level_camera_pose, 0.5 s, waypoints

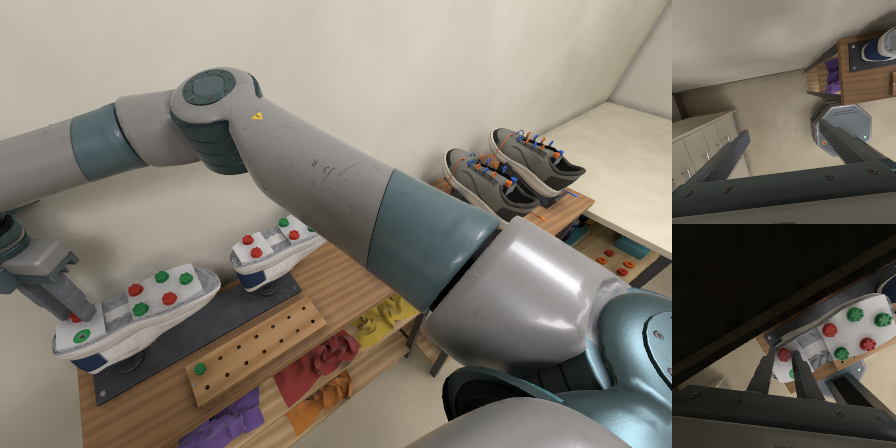R -456 476 273, 0 100 0, 100 0 -5, 31. L -647 359 -64, 0 100 0, 83 0 55, 128. Base. Head -33 44. Camera 654, 0 69 72, 100 0 0
R386619318500600500600500495031 L338590234500600500583500555128 B500500500 E500500

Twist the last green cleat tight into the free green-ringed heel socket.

R407613307500600500595500530031
